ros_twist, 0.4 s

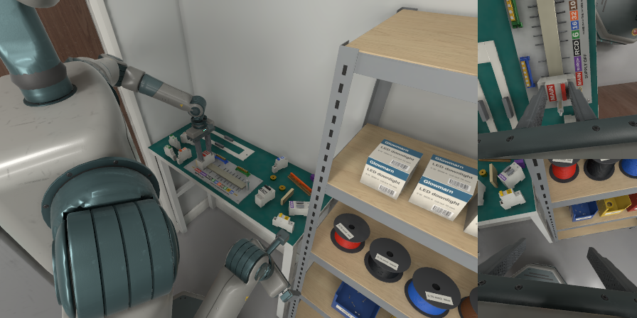R 373 -161 133, 46 12 -88, 3 -99 -12, 128. L 426 511 66, 0 0 -100, -94 -33 0, 43. Base. Camera 122 -442 883, 34 67 -66, 87 -49 -5

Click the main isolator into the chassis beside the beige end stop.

right_twist: {linear: {x: -0.001, y: -0.001, z: 0.000}, angular: {x: 0.00, y: 0.00, z: 0.00}}
right_gripper: {position: 0.128}
left_twist: {linear: {x: -0.002, y: 0.000, z: 0.001}, angular: {x: 0.00, y: 0.00, z: 0.00}}
left_gripper: {position: 0.058}
cmd_vel: {linear: {x: 0.000, y: 0.000}, angular: {z: 0.000}}
